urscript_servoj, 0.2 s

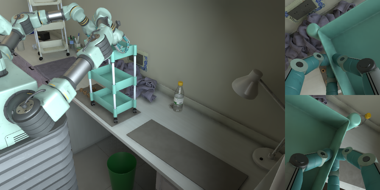R joints 112 -11 -95 44 -128 96 -60, 688 90 1236, 58 -3 -82, -5 -100 0, 0, tips 0 -8 146, 8 5 145, -5 5 146. L joints 118 44 -107 75 -111 74 -81, 704 338 1235, 63 -3 -78, -4 -100 0, 1, tips 0 8 146, 6 -5 145, -7 -5 145. Torso joints 424. Base. Camera -152 -881 1699, 62 60 -51, 71 -71 2
servoj([1.9500, -0.1929, -1.6518, 0.7713, -2.2382, 1.6798, -1.0501]) # right
rq_move(255) # right
set_thumb([0.000, -0.008, 0.146]) # right
set_index([0.008, 0.005, 0.145]) # right
set_middle([-0.005, 0.005, 0.146]) # right
servoj([2.0580, 0.7661, -1.8645, 1.3019, -1.9397, 1.2997, -1.4097]) # left
rq_move(254) # left
set_thumb([0.000, 0.008, 0.146]) # left
set_index([0.006, -0.005, 0.145]) # left
set_middle([-0.007, -0.005, 0.145]) # left
set_torso([0.424])
set_base([0.000, 0.000, 0.0000])

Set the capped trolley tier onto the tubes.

servoj([1.9406, -0.1850, -1.6508, 0.7916, -2.2400, 1.6748, -1.0318]) # right
rq_move(247) # right
set_thumb([-0.001, 0.011, 0.134]) # right
set_index([0.001, -0.006, 0.138]) # right
set_middle([0.006, -0.013, 0.134]) # right
servoj([2.0494, 0.7714, -1.8655, 1.3144, -1.9463, 1.2896, -1.3968]) # left
rq_move(247) # left
set_thumb([0.000, -0.012, 0.133]) # left
set_index([0.000, 0.010, 0.138]) # left
set_middle([-0.002, 0.009, 0.138]) # left
set_base([0.000, 0.000, -0.0004])
